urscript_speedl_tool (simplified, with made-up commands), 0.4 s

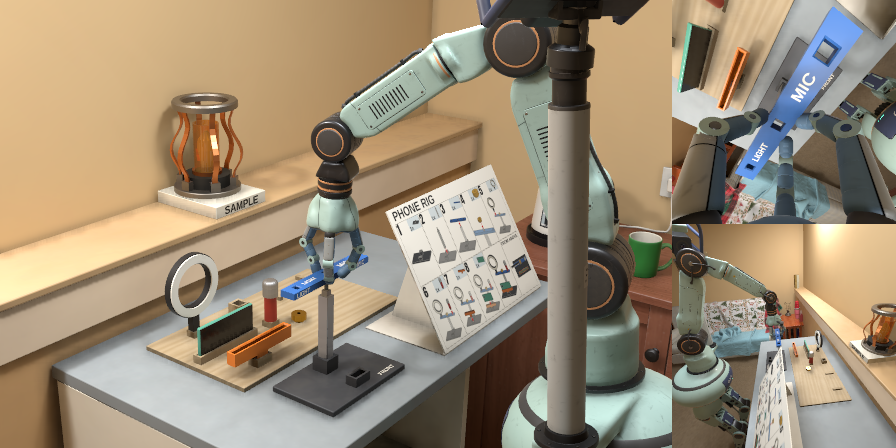R -2 648 1520, -4 100 4, 80 6 -60, 32, tips 0 -28 147, 18 13 145, -17 13 145. Base. Camera 1719, 0 34 94, 100 -1 0

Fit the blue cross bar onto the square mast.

speedl(in_tool([0.000, 0.000, 0.025, 0.00, 0.00, 0.00]), a=5)
rq_move(224)
set_thumb([0.000, 0.000, 0.000])
set_index([0.000, 0.000, 0.000])
set_middle([0.000, 0.000, 0.000])
set_base([0.000, 0.000, 0.000])
